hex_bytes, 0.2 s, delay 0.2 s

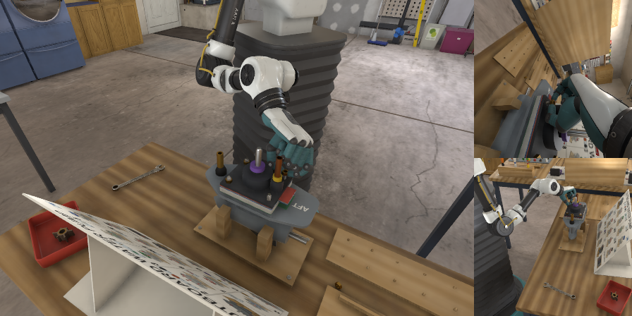R 102 359 405, -21 86 -47, 79 -13 -59, 3, tips 17 32 106, 19 56 108, 7 45 62, -10 43 56, -22 42 51. Base. Camera 562, 1 61 79, 100 -1 0

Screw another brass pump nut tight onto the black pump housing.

8037FE808800800800FFF800800800800800800800800800800800800800800800800800800
